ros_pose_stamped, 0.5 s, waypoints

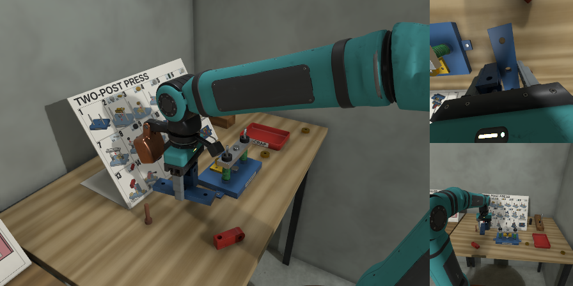R 445 -154 75, 0 0 -100, 12 99 0, 64. Camera 245 383 530, 20 -84 -51, -97 -24 1
pose: {position: {x: 0.4445, y: -0.1538, z: 0.0747}, orientation: {x: -0.060, y: -0.998, z: -0.001, w: 0.000}}
gripper: {position: 0.0638}

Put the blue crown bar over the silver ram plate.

pose: {position: {x: 0.4195, y: -0.2099, z: 0.1630}, orientation: {x: 0.237, y: -0.971, z: 0.002, w: -0.001}}
gripper: {position: 0.0538}
